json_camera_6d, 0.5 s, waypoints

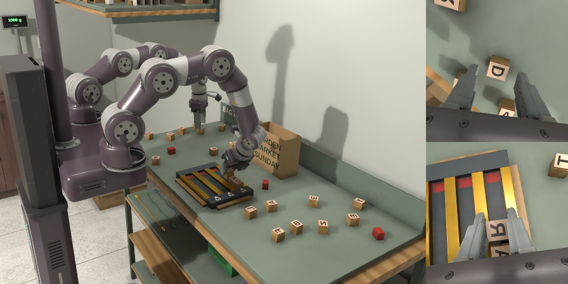R 51 97 1395, -34 51 79, 84 -21 50, 29. L -60 -87 1823, 1 88 48, -32 45 -83, 52. Base. Camera 1526, 2 -92 -40
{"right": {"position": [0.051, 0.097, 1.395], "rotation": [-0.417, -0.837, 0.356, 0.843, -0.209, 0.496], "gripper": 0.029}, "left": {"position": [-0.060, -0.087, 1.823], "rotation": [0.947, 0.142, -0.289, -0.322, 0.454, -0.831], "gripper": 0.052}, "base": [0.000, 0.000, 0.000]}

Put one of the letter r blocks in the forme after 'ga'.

{"right": {"position": [0.054, 0.114, 1.397], "rotation": [-0.422, -0.832, 0.360, 0.841, -0.212, 0.497], "gripper": 0.000}, "left": {"position": [-0.059, -0.087, 1.823], "rotation": [0.947, 0.143, -0.289, -0.322, 0.454, -0.831], "gripper": 0.052}, "base": [0.000, 0.000, 0.000]}
